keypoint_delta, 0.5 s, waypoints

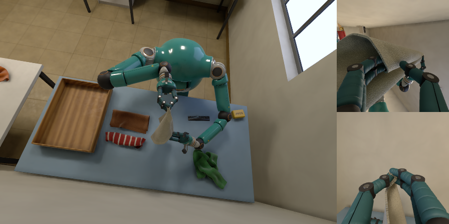R 59 593 268, 6 -20 -98, -100 -1 -6, 0, tips 0 -4 145, 12 0 144, -12 6 148. L 103 825 206, -80 -59 12, 59 -80 -7, 30, tips 0 23 145, 12 -23 146, -12 -24 146. Base. Camera 1117, 9 92 38, 99 -10 0

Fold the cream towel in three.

R500499501500502499500502499t500526484i500484491m500477487 L500500500503496499498503500t500499501i500502501m500503501 B500500500
